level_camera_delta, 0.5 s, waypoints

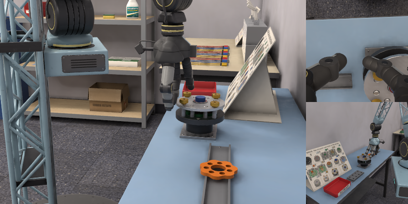R 52 303 1054, 0 100 0, 28 0 96, 24, tips 0 -29 176, 30 122 160, 0 19 176, -30 122 160. Camera 426, 0 28 96, 100 0 0

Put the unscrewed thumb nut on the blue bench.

R504501519500500500508t500499500i500504496m500507502r500504496
